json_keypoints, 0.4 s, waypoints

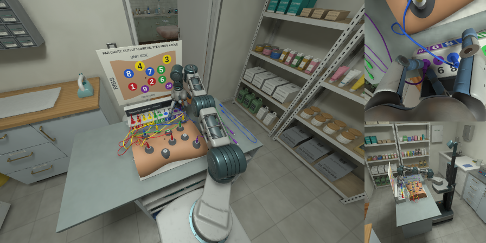R 696 -131 980, 8 -10 -99, 88 47 3, 16, tips 0 -18 156, 110 0 149, 0 18 157, -111 0 148. Base. Camera 16 132 1568, 65 -27 -71, -38 -93 0
{"arm": {"points": [685.9, -119.7, 1098.7, 679.9, -140.0, 979.2, 711.6, -122.9, 980.2], "thumb": [0.0, -17.5, 156.4], "index": [109.6, 0.0, 149.2], "middle": [0.0, 17.5, 156.6], "ring": [-110.7, 0.0, 148.4]}, "base": [0.0, 0.0, 0.000]}

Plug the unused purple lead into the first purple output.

{"arm": {"points": [659.0, -143.4, 1173.7, 652.7, -163.7, 1054.0, 686.9, -145.3, 1055.4], "thumb": [0.0, -19.0, 157.7], "index": [123.2, 0.0, 138.7], "middle": [0.0, 19.0, 157.2], "ring": [-123.4, 0.0, 138.2]}, "base": [0.0, 0.0, 0.001]}
